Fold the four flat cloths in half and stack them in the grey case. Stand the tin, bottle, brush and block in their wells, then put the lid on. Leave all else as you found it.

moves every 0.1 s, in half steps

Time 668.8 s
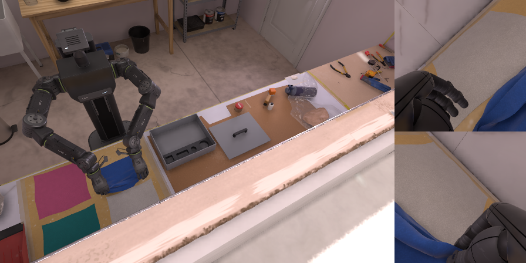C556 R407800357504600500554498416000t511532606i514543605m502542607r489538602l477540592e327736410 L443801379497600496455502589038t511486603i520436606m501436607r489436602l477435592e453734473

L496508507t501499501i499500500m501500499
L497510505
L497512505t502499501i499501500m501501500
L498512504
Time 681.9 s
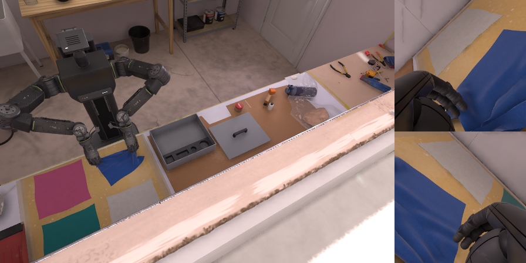C556 R386798399504600500552498414031t513518605i517561606m503561605r490561602l477563592e303724412 L426798418498600497458502591031t513482604i518439605m504439605r489439602l476437592e465722490

R518476469 L518476469
R517482466e517490502 L519482467
R515488470 L515488470
R510494480 L510492480
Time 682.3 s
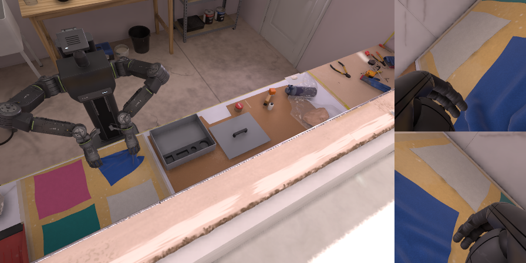C556 R389795394504600500552498414031t513518605i517561606m503561605r490561602l477563592e305722412 L429795412498600497458501591031t513482604i518439605m504439605r489439602l476437592e464721489

hold
R501498498 L501498498
hold
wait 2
L500498500500504500500
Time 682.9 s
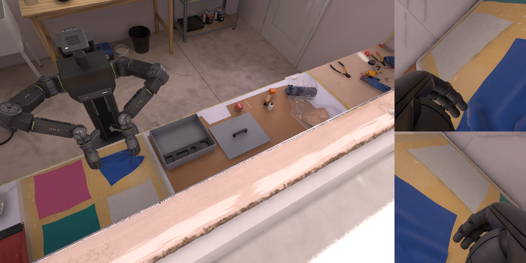C556 R390795392504600500552498414031t513518605i517561606m503561605r490561602l477563592e306722412 L429795411498600497458502591031t513482604i518439605m504439605r489439602l476437592e464721489

R500500504500496500500 L499498497500508500500
R502500505500492500500 L499500493500514500500
R501500507500490500500 L496500489500520500500
R503502508500486500500 L497500485500526500500
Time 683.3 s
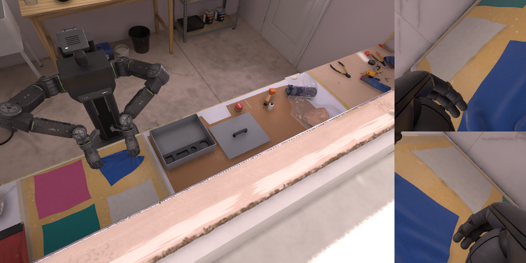C556 R390795393504600500555498417031t513518605i517561606m503561605r490561602l477563592e305722412 L429795409497600498466501594031t513482604i518439605m504439605r489439602l476437592e464721489

R502504510503484499500 L497502480500532500500
R504506511502480501500 L496504478500536500500
R504508511502480501500 L494504477502536501500
R504508509500480500500 L494506477500536500500e495508488
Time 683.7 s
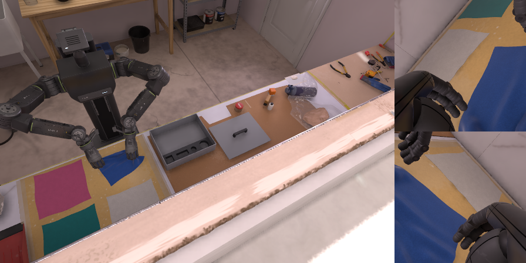C556 R391797394503600502564499423031t513518605i517561606m503561605r490561602l477563592e304723412 L429796406497600499485500599031t513482604i518439605m504439605r489439602l476437592e465723488

R504508509500480500500 L492506476500536500500
R505510507500478500500 L492506476500536500500
R507510508500478500500 L490508475499536502500
R507512508501478498500 L490510475499536502500
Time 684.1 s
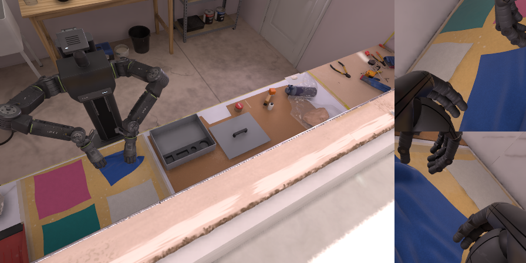C556 R392798395503600502572499430031t513518605i517561606m503561605r490561602l477563592e304724412 L427797402497600500504500600031t513482604i518439605m504439605r489439602l476437592e464725486

R510514507501478498500e497526492 L490510475499534502500
R510518507500476500500e497528492 L489512474497534501500
R511518505500476500500 L487512473497536501500
R508520506500480500500 L485518472498536499500
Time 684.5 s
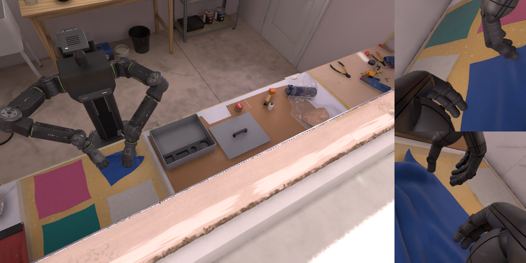C556 R393801396502600503580500440031t513518605i517561606m503561605r490561602l477563592e303728411 L426799397496600501524500597031t513482604i518439605m504439605r489439602l476437592e464730483

R506520505499484497500 L484520470498536499500
R503522504 L485524472497532501500
R501522503 L487528478497528501500
R499520502500498500500 L491530487
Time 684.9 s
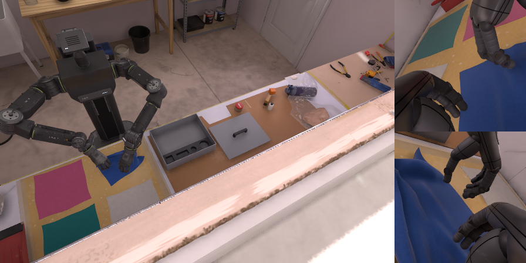C556 R394805396503600503584499446031t513518605i517561606m503561605r490561602l477563592e304731410 L423804392496600501543501590031t513482604i518439605m504439605r489439602l476437592e462739479

R501518503 L494530495500510500500
R501516503 L498528499e493516492
R501514503 L499526502e495516493
R499512502 L499520502e496510496
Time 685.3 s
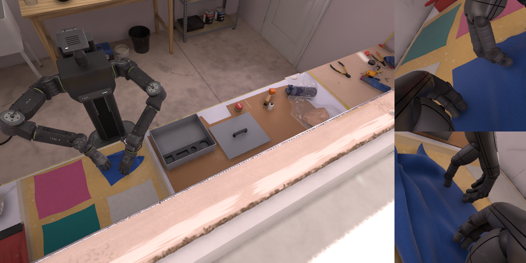C556 R394808396503600503585499447031t513518605i517561606m503561605r490561602l477563592e304732409 L423809391496600501546501589031t513482604i518439605m504439605r489439602l476437592e461743478

R499510502 L499516502
hold
hold
R499500502
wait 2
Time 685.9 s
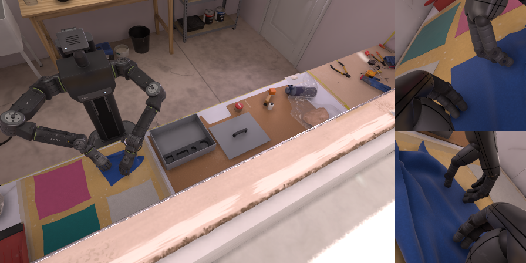C556 R394809397503600503585499447031t513518605i517561606m503561605r490561602l477563592e305733409 L423809391496600501546501589031t513482604i518439605m504440605r489439602l476437592e461744477

R496498503 Lm499499501
R496498504 L500506500t499499501
R492500507 L501506498500502500500
R488500510 L503506495
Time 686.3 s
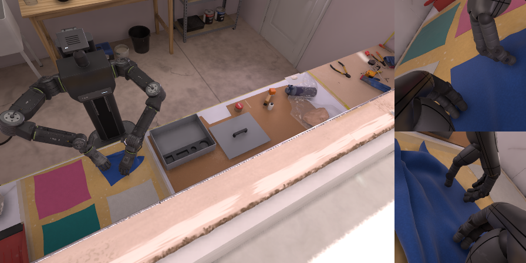C556 R393809397503600503584499446030t513518605i517561606m503561605r490561602l477563592e304733409 L423809391497600501546501589031t513483605i518439605m503440605r489439602l476437592e461744477

R483500512 L506508492500504500500
R479500514 L507508490499504502500m500498500
R478500516 L507508490499506502500t499498499m501498500
R478500518 L506508488
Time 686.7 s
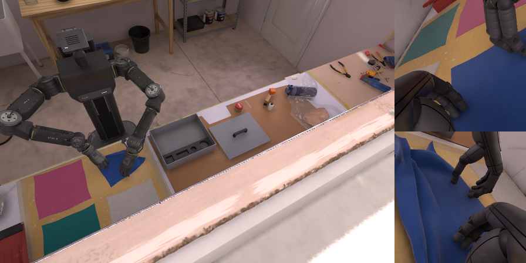C556 R390809399503600503584499447030t513518605i517561606m503561605r490561602l477563592e301734410 L423809389496600501548501588031t514483605i518439605m503439605r489439602l476437592e460746476

R478500516501500503500 L506508488498506499500t498498499
R478500516 L506508488m500499501
R480502517 L506508488498506499500t497498500
R480502517 L506508488
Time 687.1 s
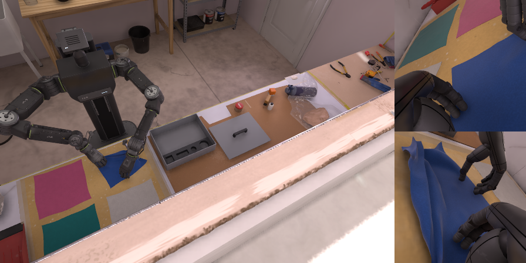C556 R387809402502600503584499446030t513518605i517561606m503561605r490561602l477563592e297734410 L424809387497600501550501586030t513481604i518439605m504440605r489439602l476437592e459748475

R480502517500502500500e485498503 L508508488500504500500
R480500517500504500500 L508508488500504500500
R480500517500506500500 L509510487500506500500t497500500m499497501
R480500517500508500500 L509510487
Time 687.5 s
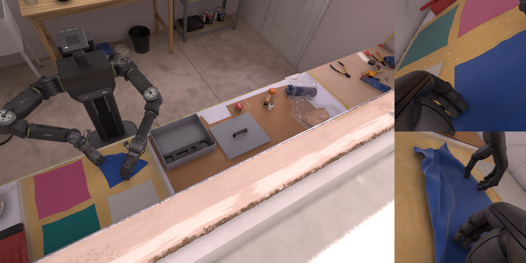C556 R383809405503600503583499445030t513519605i517561606m503561605r490561602l477563592e294734411 L425809384497600501553501585029t513481604i518439605m503440605r489439602l476437592e457750473

R482500518500510500500 L506510488500506500500t497501500
R483500516500512500500t500499500 L506510488
R483502516500514500500 L506510488500506500500
R484502514500514500500 L508510488
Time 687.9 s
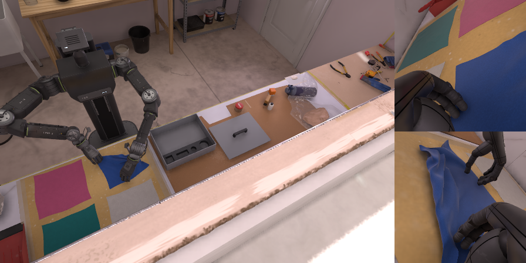C556 R380809407503600502579499439030t513519604i517561606m503561605r490561602l477563592e292735411 L426809382497600501555501583030t512482604i518439605m503440605r489439602l476437592e454752471

R486500515500512500500 L507510490500504500500t498501500
R487500512500512500500 L507510490500504500500m500496502
R491500509502510501500i500499499 L506510492
R494502508
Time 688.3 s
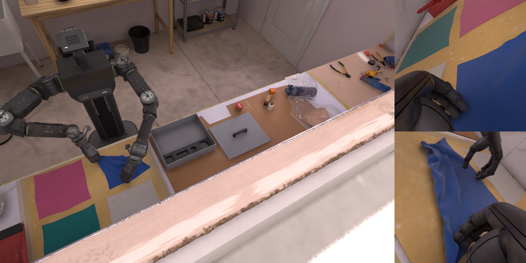C556 R378809409503600502575499434030t513518605i517560605m503561606r490561602l477563592e290737412 L427809380497600501557501582030t512482604i518439605m504440605r489439602l476437592e452753470

Lt498500501
R498500504499502502500
Rm500498500
L502512501
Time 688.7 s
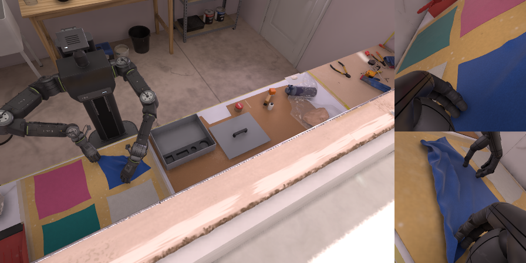C556 R378809410503600502574499433031t513518605i517560605m503562606r490561602l477563592e290737412 L427809380497600501557501582030t513482605i518439605m504440605r489439602l476437592e452753470

Rm500498499 Lm499496502
hold
Lm499496501
Rm500501501 Lt498500499
R503502499
R504502497 Lm500496501
